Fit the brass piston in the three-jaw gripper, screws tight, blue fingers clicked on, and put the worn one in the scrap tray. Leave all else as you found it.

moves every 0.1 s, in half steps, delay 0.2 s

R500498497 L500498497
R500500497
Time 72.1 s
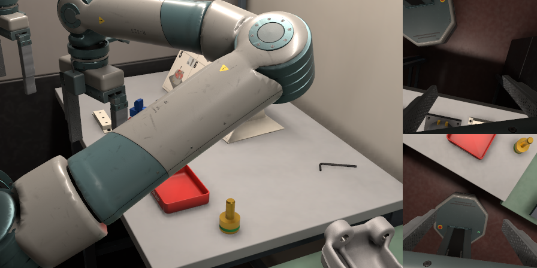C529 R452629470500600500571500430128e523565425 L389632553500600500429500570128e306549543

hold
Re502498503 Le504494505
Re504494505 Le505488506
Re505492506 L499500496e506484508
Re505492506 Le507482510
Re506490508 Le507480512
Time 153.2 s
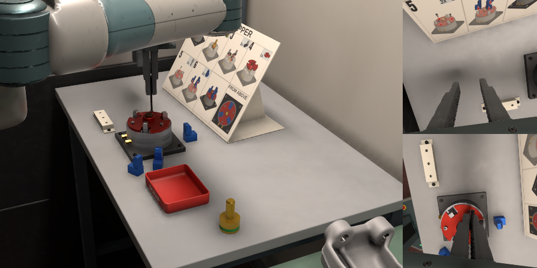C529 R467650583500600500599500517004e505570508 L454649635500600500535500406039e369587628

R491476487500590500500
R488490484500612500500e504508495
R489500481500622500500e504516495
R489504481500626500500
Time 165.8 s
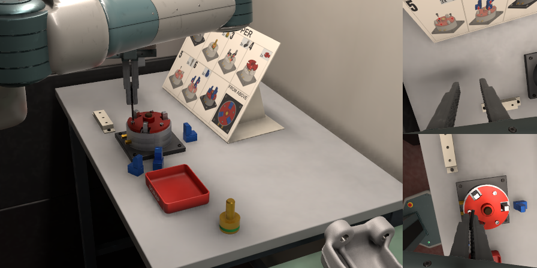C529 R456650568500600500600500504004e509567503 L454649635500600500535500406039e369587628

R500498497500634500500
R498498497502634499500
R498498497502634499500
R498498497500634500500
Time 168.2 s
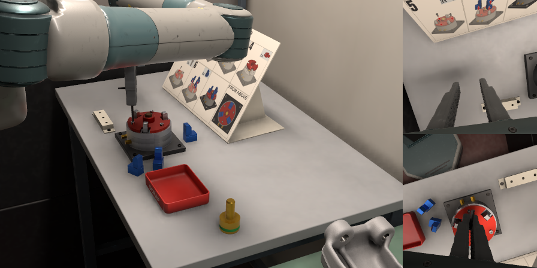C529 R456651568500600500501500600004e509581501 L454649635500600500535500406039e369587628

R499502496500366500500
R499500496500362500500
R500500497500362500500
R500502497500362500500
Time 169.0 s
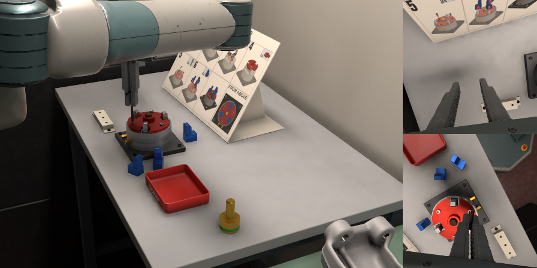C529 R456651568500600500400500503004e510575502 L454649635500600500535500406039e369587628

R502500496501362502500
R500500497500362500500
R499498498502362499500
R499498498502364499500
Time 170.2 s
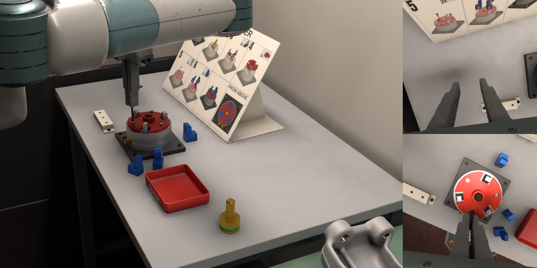C529 R456651568500600500574500433004e510569503 L454649635500600500535500407039e369587628

R499498498502364499500
R500498497502364499500
R500498497500396500500
R500498497500442500500
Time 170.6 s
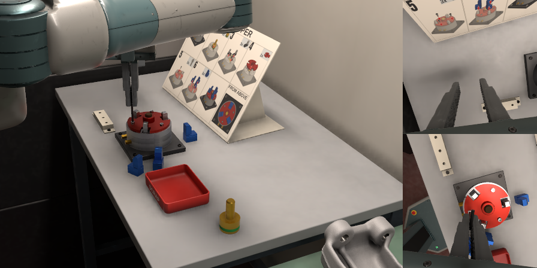C529 R456651568500600500599500511004e509568504 L454649635500600500535500406039e369587628

hold
hold
hold
R500492497502510499500
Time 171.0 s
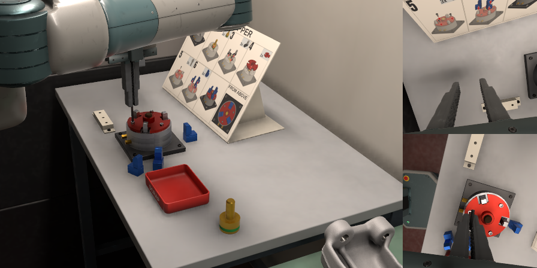C529 R456651568500600499584501554004e509567504 L454649635500600500535500406039e369587628

R500486497502526499500
R500486497502564499500
R500492497500600500500
R498498497500624500500
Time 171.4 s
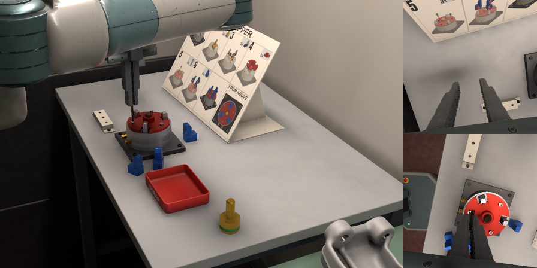C529 R456650568500600500589500545004e509566504 L454649635500600500535500406039e369587628

R499498498500632500500
R498498497500634500500
R500498497500634500500
R499498496500634500500
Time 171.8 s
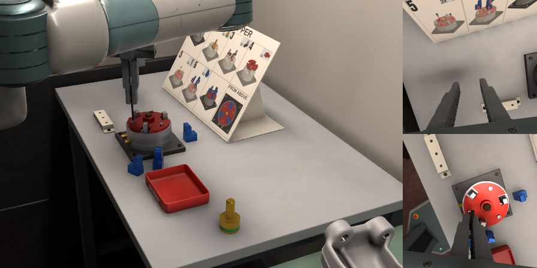C529 R456650568501600500596499473004e509567504 L454649635500600500535500406039e369587628

R499498496500634500500e500502500
R499498496500634500500 Le506494501
R500498497500634500500
R500498497500634500500
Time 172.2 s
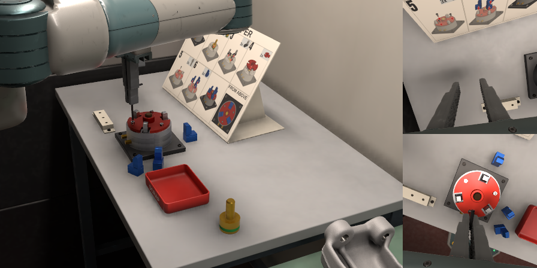C529 R456650568500600499545499411004e509568503 L454649635500600500535500406039e369587628

R499498496502634499500
R499498496502634499500
R499498496502634499500
R499498496500634500500
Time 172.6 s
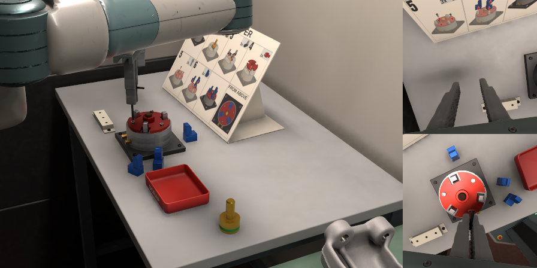C529 R456650568500600499465500406004e510569503 L454649635500600500535500406039e369586629

R498498497500634500500
R498498497500634500500
R499498498500634500500
R499498498500634500500
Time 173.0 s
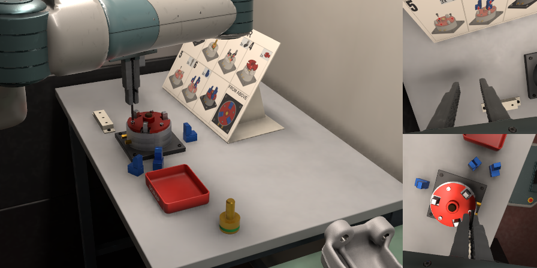C529 R456650568500600500407500463004e510571503 L454649635500600500535500406039e369586629

R499498498500636500500
R499498496502636499500
R499498496500634497500
R499498496499634498500
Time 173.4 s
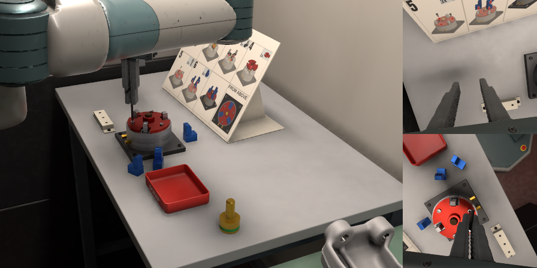C529 R456650568499600500410499544004e510574502 L454649635500600500535500407039e369586629

R499498498500634500500
R499498498500632500500
R500502497500596500500
R499508496
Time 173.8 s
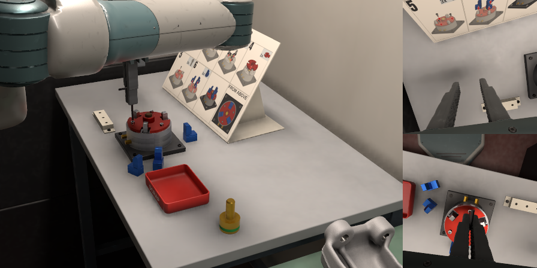C529 R456650568500600500472500596004e510577502 L454649635500600500535500406039e369586629

R499510496500480500500
R499506496500420500500
R499500498500382500500
R500498497502368499500
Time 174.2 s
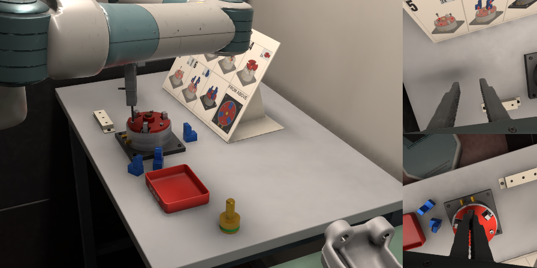C529 R456651568500600500492500600004e509578502 L454649635500600500535500407039e369586629

R500498497503364500500
R500498497503364500500
R500498497500364500500
R500500497500364500500
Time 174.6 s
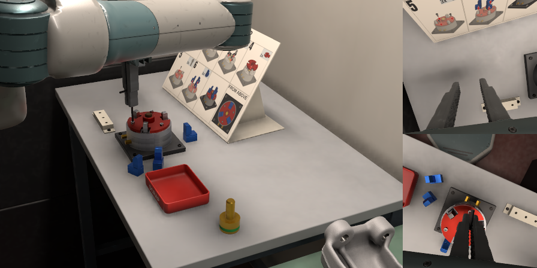C529 R456651567500600500429500571004e510575502 L454649635500600500535500406039e369586629

R500498497500362500500
R500498497501362502500
R500498497501362502500
R500498497501364502500
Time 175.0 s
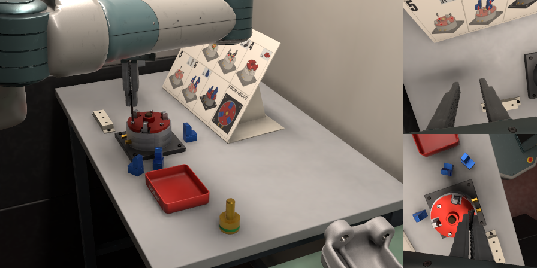C529 R456651568500600500401500484004e510572502 L454649635500600500535500406039e369586629

R499498498502364499500
R499498498502364499500
R499498498500362500500
R499498498500364500500
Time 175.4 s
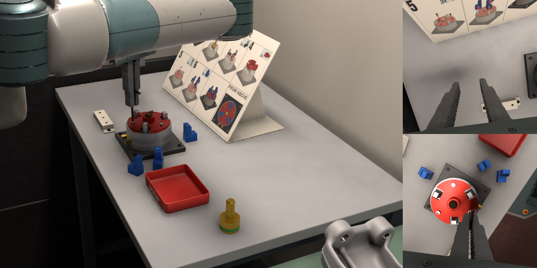C529 R456651568500600500447500415004e510570503 L454649635500600500535500406039e369586629

R499498498500364500500
R500498497500364500500
R500498497500362500500
R500498497500362500500
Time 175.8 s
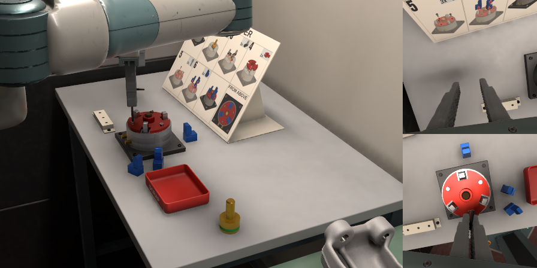C529 R456651568500600499528499404004e509568503 L454649635500600500535500406039e369586629

R500498497500362500500
R500498497500364500500
R500498497500364500500
R500498497502364499500
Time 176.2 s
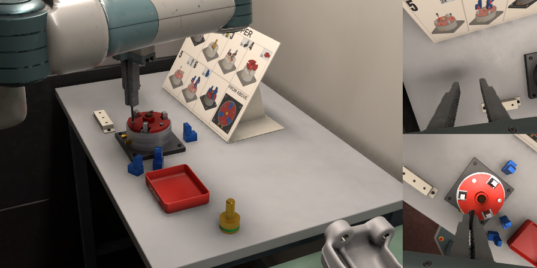C529 R456651568500600499591500458004e509567504 L454649635500600500535500407039e369586629

R500498497502364499500
R500498497502392499500
R500498497500438500500
hold
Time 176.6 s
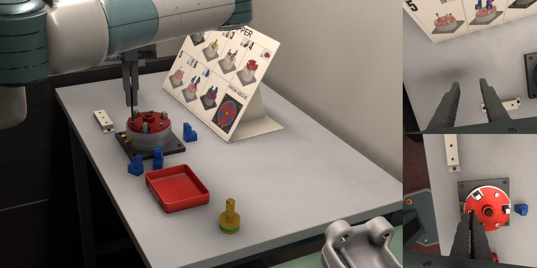C529 R456651568500600500592500539004e509566504 L454649635500600500535500406039e369586629

hold
hold
R500496497
R500492497502510499500
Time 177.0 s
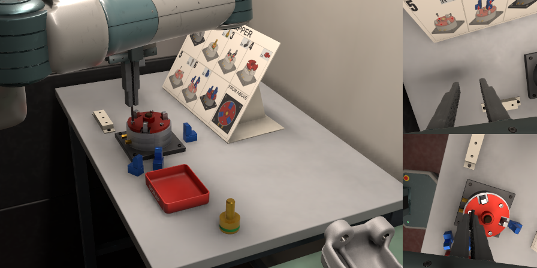C529 R456651568500600499584501554004e509566504 L454649635500600500535500406039e369586629

R500486497502526499500
R500486497502564499500
R498492497500598500500
R498498497500622500500
R499498498500632500500
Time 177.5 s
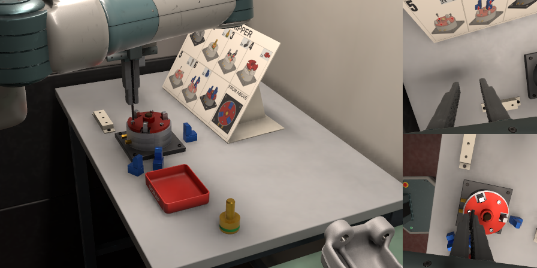C529 R456650568500600500595500532004e509565503 L454649635500600500535500406039e369586629

R500498497500634500500e498502501
R500498497500634500500
R499498496500634500500
R499498496500634500500
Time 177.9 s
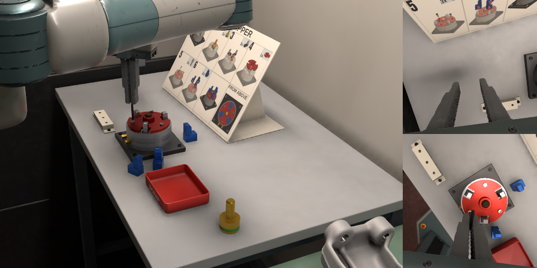C529 R456650568501600500589499454004e509566504 L454649635500600500535500407039e369586629

R499498496500634500500
R500498497500634500500
R500498497500634500500
R499498496500634500500
